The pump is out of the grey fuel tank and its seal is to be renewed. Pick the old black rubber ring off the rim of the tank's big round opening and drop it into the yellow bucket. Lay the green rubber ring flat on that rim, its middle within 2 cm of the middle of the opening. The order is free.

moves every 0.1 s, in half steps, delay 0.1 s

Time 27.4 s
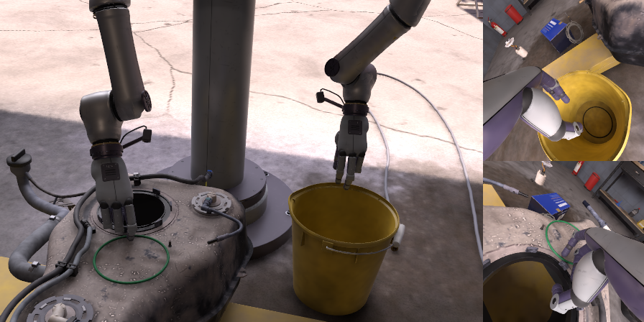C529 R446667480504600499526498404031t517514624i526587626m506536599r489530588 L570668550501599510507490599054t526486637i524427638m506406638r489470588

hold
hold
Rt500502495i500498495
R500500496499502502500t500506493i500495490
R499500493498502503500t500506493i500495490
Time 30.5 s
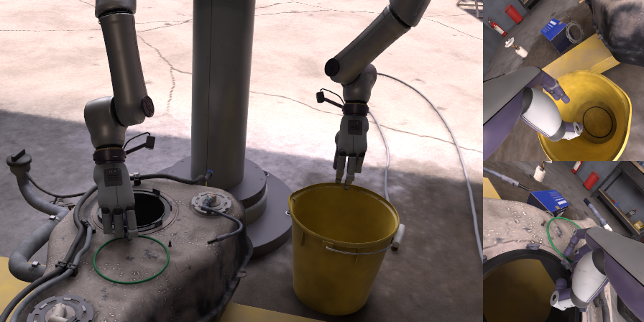C529 R445670481500600497525497403021t517522616i526582614m506536598r489531588 L570668550501599510507490599054t526486637i524427638m505406638r489470588

R499502506
R499502506i500499500
R498502508
R498502508
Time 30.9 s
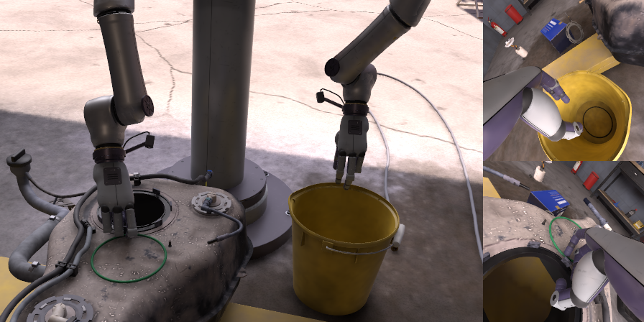C529 R445670482500600497526497403021t517522616i526582614m506536598r489531588 L570668550501599510507490599054t526486637i524427638m505406638r489470588

R502500497
hold
hold
R498500499
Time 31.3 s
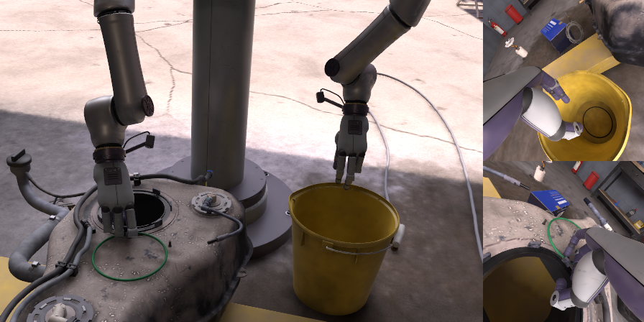C529 R445670481500600497526497403021t517522616i526581614m506536598r489531588 L570668550501599510507490599054t526486637i524427638m506406638r489470588

Ri500500501
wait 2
R501502503
R500500504i500501500
hold
R500496500
R498492499
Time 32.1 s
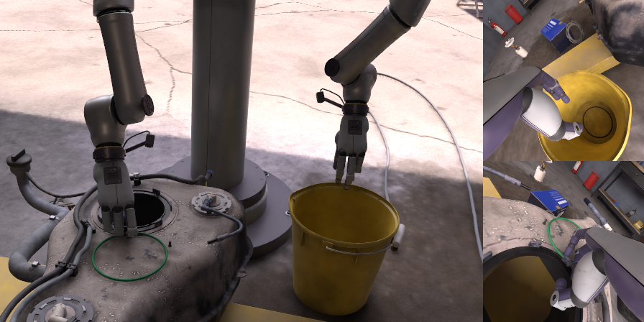C529 R445670482500600497526497403021t517522616i526582614m505536598r489531588 L570668550501599510507490599054t526486637i524427638m505406638r489470588

R498490499
R500492500
R502492501
R501492503
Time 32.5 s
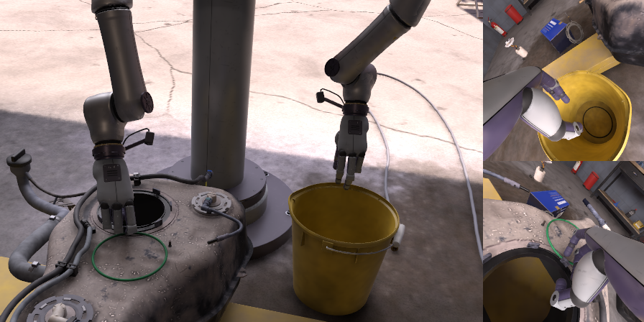C529 R445668482500600497526497403021t517522616i526582614m506536598r489531588 L570668550501599510507490599054t526486637i524427638m506406638r489470588

R498494503
R497496505
R499498506
hold
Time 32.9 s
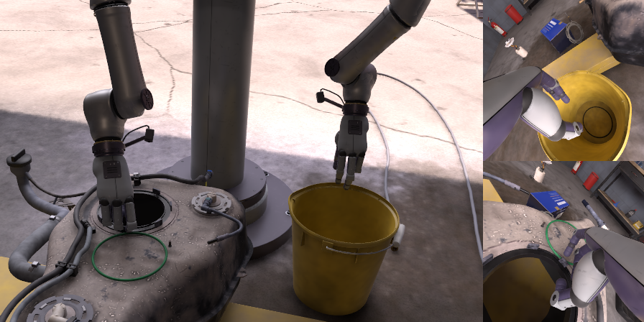C529 R445667483500600497525497403021t517522616i526582614m506536598r489531588 L570668550501599510507490599054t526486637i524427638m505406638r489470588

hold
hold
R499484497500496500500t500505498i500494500
R498470495499492502500t500510497i499489500
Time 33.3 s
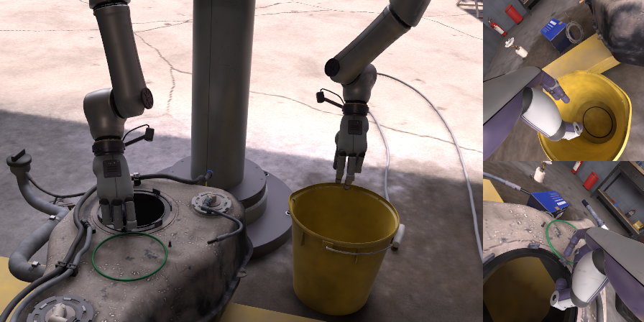C529 R445666483500600497527497404020t517522616i526581614m505536598r489531588 L570668550501599510507490599054t526486637i524427638m506406638r489470588

R494472485496486507500t500511497i499488500
R491484479497478510500t500504499i500498499
R488492473497476510500t501506497i500493496m500499497r500499497
R485496469496476511500t500499500i500497500m500500501r500501500
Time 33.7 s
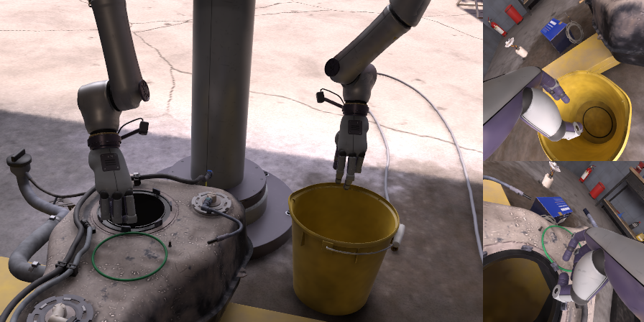C529 R443661478495600494540497408006t517532613i525572613m505536598r489530588 L570668550501599510507490599054t526486637i524427638m506406638r489470588

R487504470496476511500t500501500m500500501r500500501
R490510472495476509500t499501501
R493518480496482507500t500506498i499494497m500499498r500499498
R496524491497488505500t500501500i500499500m500501500r500500499
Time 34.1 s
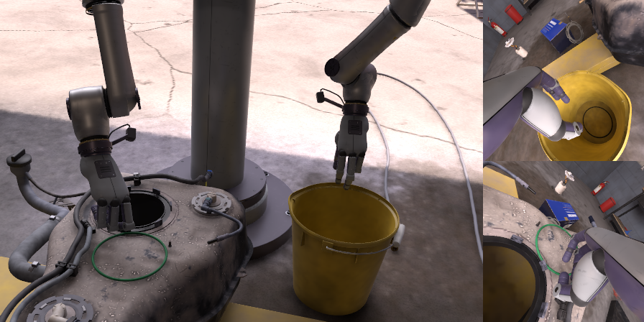C529 R440663473488599491555499416000t517535613i525567614m506536598r489530588 L570668550501599510507490599054t526486637i524427638m505406638r489470588

R497516496t501503499i500496499m500500499r500500499
R499506497498498499500t500498501i500503502m500501501r500500501
Rm500500501r500500501
R500502500
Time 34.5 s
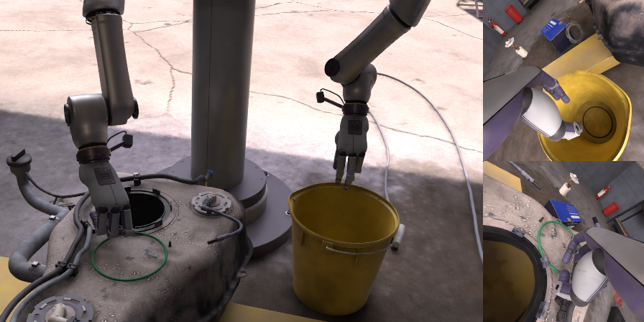C529 R440665472488599490557498418000t518535612i524566614m505537598r489530588 L570668550501599510507490599054t526486637i524427638m505406638r489470588

hold
hold
hold
R500502500
R500506500
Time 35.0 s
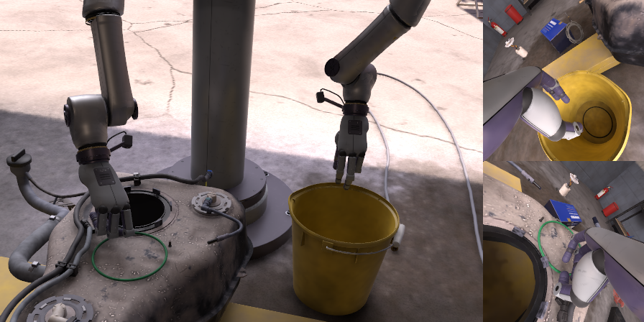C529 R440666472488599489557498418001t517534613i525567614m506537599r489530588 L570668550501599510507490599054t526486637i524427638m505406638r489470588

R500510500499500502500
R500510500
R502508501
R500508500
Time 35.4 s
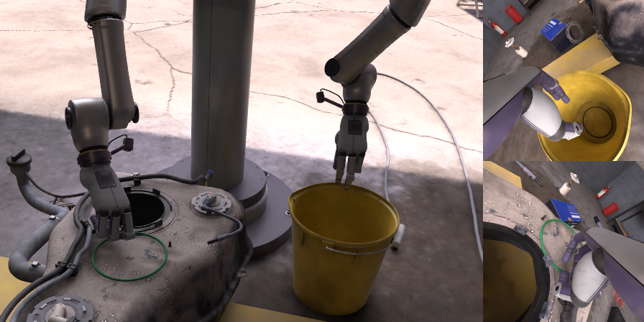C529 R440667472487599489557498418001t517534613i525567614m506537599r489530588 L570668550501599510507490599054t526486637i524427638m506406638r489470588

R500510500
R500510500
R500508500
R500508500
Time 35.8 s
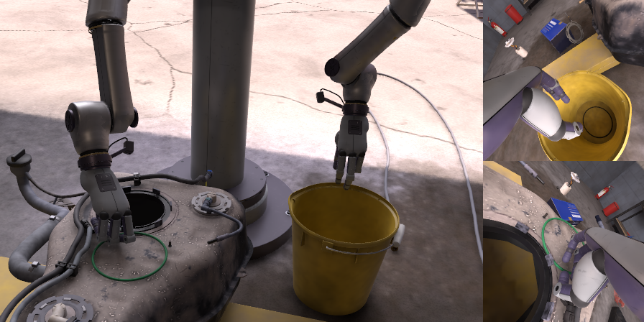C529 R440669472487599489557498418001t517534613i525567614m506537599r489530588 L570668550501599510507490599054t526486637i524427638m506406638r489470588

R500510500
R500500500
hold
Ri500501501
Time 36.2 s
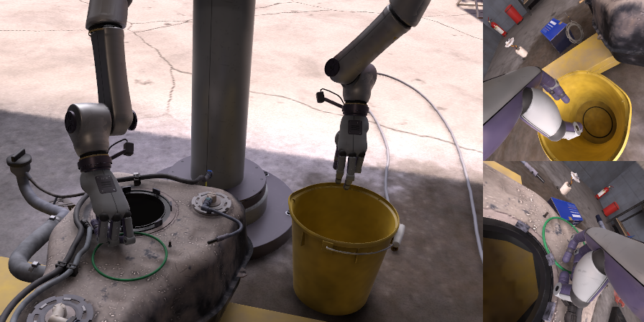C529 R440670472488599489557498418001t517534613i525567614m506537599r489530588 L570668550501599510507490599054t526486637i524427638m505406638r489470588

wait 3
Rt500502500i500499500
Rt500505500i500495500
hold
Ri500495500
Rt500502500i500495500
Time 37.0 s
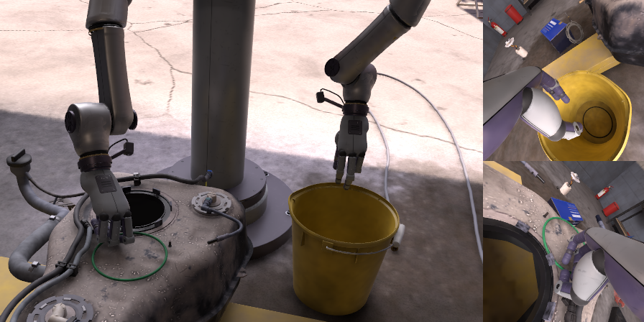C529 R440670472487599489557498418000t517539613i524562614m506537599r489530588 L570668550501599510507490599054t526486637i524427638m505406638r489470588

Ri500495500
Rt500502500i500495500
Rt500503500i500496500
Rt500504500
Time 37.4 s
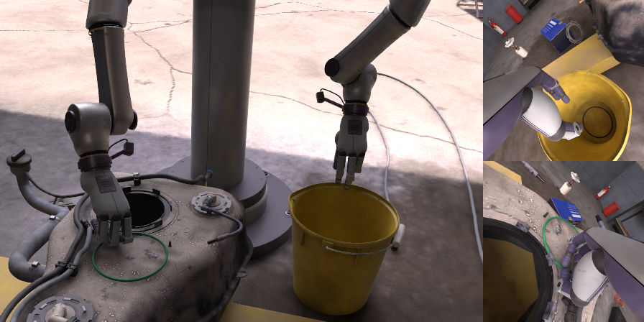C529 R440670472487599489557498418000t517541613i524557614m506537599r489530588 L570668550501599510507490599054t526486637i524427638m506406638r489470588

Rt500502498i500498498m500499499r500500499
Rm500498496r500499497
Rt501503498i500496498m500498495r500499496
Rt501504498m500498495r500499495
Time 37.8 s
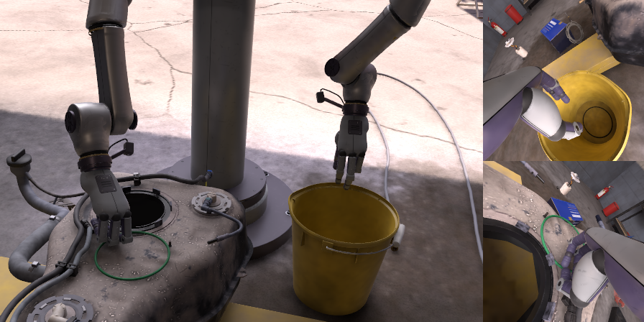C529 R440670472487599489557498418000t517542613i524556613m505535596r489530585 L570668550501599510507490599054t526486637i524427638m505406638r489470588

Ri500496498m500499495r500499496
R500498500t501505497i500496498m500499496r500499496
Rt501506496i500495497m500499496r500500496
R500496500m500499496r500500496
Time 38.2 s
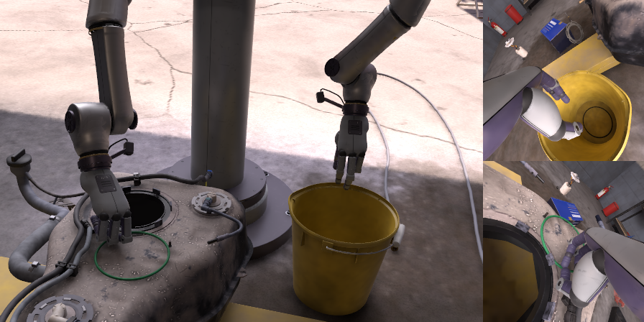C529 R440669472487599489557498418000t517541613i523556614m506534590r489529580 L570668550501599510507490599054t526486637i524427638m506406638r489470588

R500492500t501507496i500494497r500500496
R500488500
R500484500t501508495i500493496m500500497r500500497
R500478500
